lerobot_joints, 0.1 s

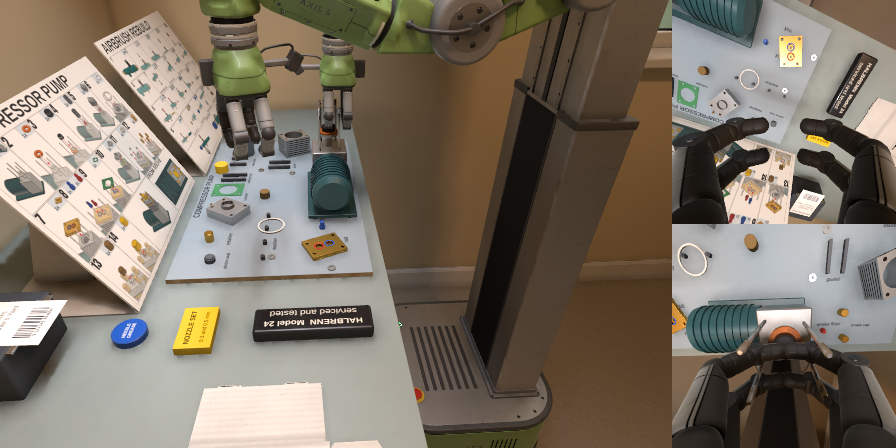R joints -33 -45 78 69 134 127 -102, 343 -28 942, 1 0 -100, 0 -100 0, 0, tips 18 -4 128, 18 6 128, -18 6 131, -18 -6 131. L joints 6 -16 72 56 121 147 45, 488 239 1010, 0 0 -100, -34 94 -1, 30, tips 18 23 131, 18 -23 130, -18 -23 130, -18 23 130. Torso joints 818. Base. Camera 390 846 1278, -4 -83 -55, -100 5 0
{"right_j1.pos": -33.1, "right_j2.pos": -44.8, "right_j3.pos": 77.9, "right_j4.pos": 69.0, "right_j5.pos": 134.4, "right_j6.pos": 127.1, "right_j7.pos": -102.1, "right_grip.pos": 0, "right_thumb_x.pos": 18.4, "right_thumb_y.pos": -4.1, "right_thumb_z.pos": 128.3, "right_index_x.pos": 18.4, "right_index_y.pos": 6.1, "right_index_z.pos": 128.2, "right_middle_x.pos": -18.4, "right_middle_y.pos": 5.6, "right_middle_z.pos": 130.8, "right_ring_x.pos": -18.4, "right_ring_y.pos": -5.5, "right_ring_z.pos": 130.8, "left_j1.pos": 5.8, "left_j2.pos": -16.0, "left_j3.pos": 72.1, "left_j4.pos": 56.3, "left_j5.pos": 121.1, "left_j6.pos": 146.7, "left_j7.pos": 45.3, "left_grip.pos": 24, "left_thumb_x.pos": 18.5, "left_thumb_y.pos": 22.9, "left_thumb_z.pos": 130.5, "left_index_x.pos": 18.4, "left_index_y.pos": -22.9, "left_index_z.pos": 130.2, "left_middle_x.pos": -18.4, "left_middle_y.pos": -23.0, "left_middle_z.pos": 130.4, "left_ring_x.pos": -18.4, "left_ring_y.pos": 22.6, "left_ring_z.pos": 130.4, "t1.pos": 818.3, "forward.pos": 0.0, "left.pos": 0.0, "turn_left.pos": 0.0}

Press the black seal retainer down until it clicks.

{"right_j1.pos": -33.0, "right_j2.pos": -47.1, "right_j3.pos": 83.8, "right_j4.pos": 68.6, "right_j5.pos": 130.6, "right_j6.pos": 133.3, "right_j7.pos": -106.1, "right_grip.pos": 14, "right_thumb_x.pos": 18.4, "right_thumb_y.pos": -22.7, "right_thumb_z.pos": 130.7, "right_index_x.pos": 18.4, "right_index_y.pos": 21.7, "right_index_z.pos": 129.6, "right_middle_x.pos": -18.4, "right_middle_y.pos": 21.6, "right_middle_z.pos": 129.8, "right_ring_x.pos": -18.4, "right_ring_y.pos": -21.5, "right_ring_z.pos": 129.8, "left_j1.pos": 5.8, "left_j2.pos": -16.3, "left_j3.pos": 72.4, "left_j4.pos": 56.4, "left_j5.pos": 121.0, "left_j6.pos": 146.9, "left_j7.pos": 45.2, "left_grip.pos": 24, "left_thumb_x.pos": 18.5, "left_thumb_y.pos": 22.9, "left_thumb_z.pos": 130.5, "left_index_x.pos": 18.4, "left_index_y.pos": -23.1, "left_index_z.pos": 130.3, "left_middle_x.pos": -18.4, "left_middle_y.pos": -23.3, "left_middle_z.pos": 130.5, "left_ring_x.pos": -18.4, "left_ring_y.pos": 22.8, "left_ring_z.pos": 130.5, "t1.pos": 818.3, "forward.pos": 0.1, "left.pos": 0.0, "turn_left.pos": 0.0}
